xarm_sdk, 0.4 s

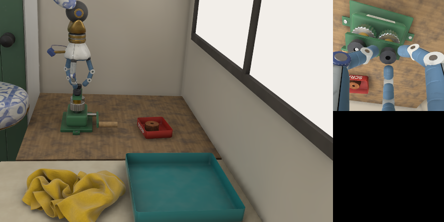R 399 59 147, 1 0 -100, 27 96 0, 35, tips 0 -26 146, 22 13 147, -22 13 147. Base. Camera 444 -1360 586, 19 92 -35, 98 -17 8
arm.set_servo_cartesian([399.5, 58.5, 146.8, 179.8, 0.8, 164.2])
arm.set_gripper_position(212)
arm.move_thumb(0.0, -26.1, 146.5)
arm.move_index(22.3, 12.6, 146.7)
arm.move_middle(-22.0, 12.8, 146.9)
base.move(0.0, 0.0, 0.0)

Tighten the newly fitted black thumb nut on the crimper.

arm.set_servo_cartesian([399.5, 58.3, 144.9, 180.6, 0.5, 221.2])
arm.set_gripper_position(204)
arm.move_thumb(0.0, -24.7, 146.5)
arm.move_index(21.1, 12.1, 146.7)
arm.move_middle(-20.5, 11.8, 146.9)
base.move(0.2, 0.0, 0.0)
